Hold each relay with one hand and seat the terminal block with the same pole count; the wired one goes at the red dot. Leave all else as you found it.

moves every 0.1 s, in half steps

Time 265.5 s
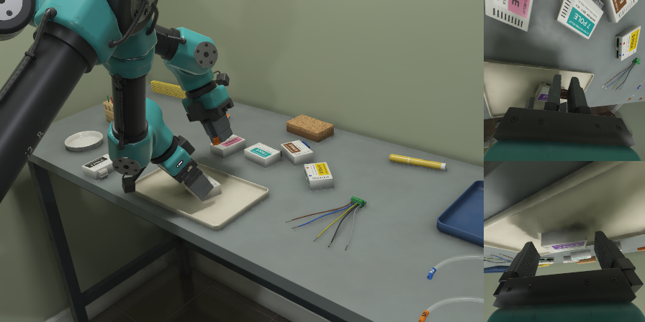C528 R462648511541587528443500582094 L478633534530595489579469447015

R500520500
R501512498
R500506500
R500502500500500500460
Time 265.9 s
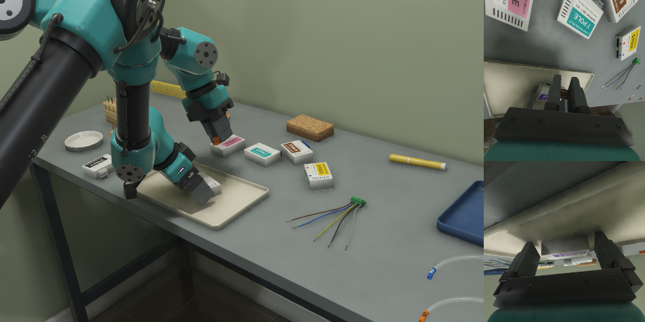C528 R462651511541587528443500582094 L478633534530595489579469447015

R500500500500500500460
R500500500500500500460
R500500500500500500460
R500500500500500500490
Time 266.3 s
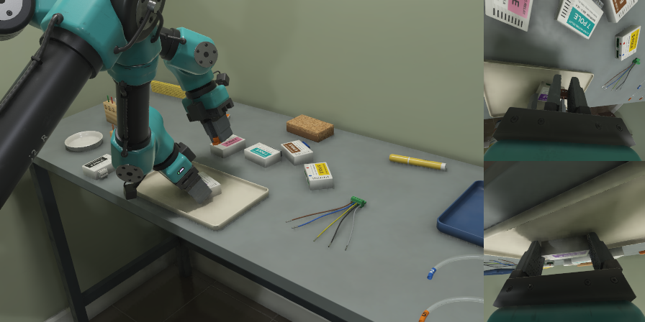C528 R462651511541587528443500582074 L478633534530595489579469447015

R500500500500500500490
R500500500500500500490
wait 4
R500494500
R500486500
R500474500
